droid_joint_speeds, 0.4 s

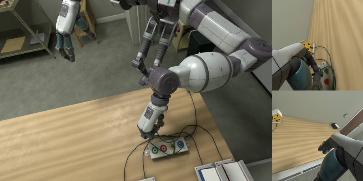R joints 145 30 -79 113 78 -98 81, 661 26 1172, 0 0 -100, 100 0 0, 119, tips 21 -14 152, 30 130 154, 6 130 155. L joints 106 70 -63 111 52 -78 19, 761 456 954, 6 42 -91, -98 20 3, 0, tips 24 -42 133, 27 -69 137, 9 -56 79. Torso joints 326. Base. Camera 878 494 1540, -37 -34 -87, -55 83 -9

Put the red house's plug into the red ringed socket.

[0.00, 0.00, 0.00, 0.00, 0.00, 0.00, 0.00, 0.00, 0.000, 0.000, 0.000, 0.000, 0.000, 0.000, 0.000, 0.000, 0.000, -0.06, -0.11, -0.15, -0.04, -0.84, -0.18, 0.15, 1.00, 0.000, 0.000, 0.000, 0.000, 0.000, 0.000, 0.000, 0.000, 0.000, 0.000, 0.000, 0.000, 0.000]
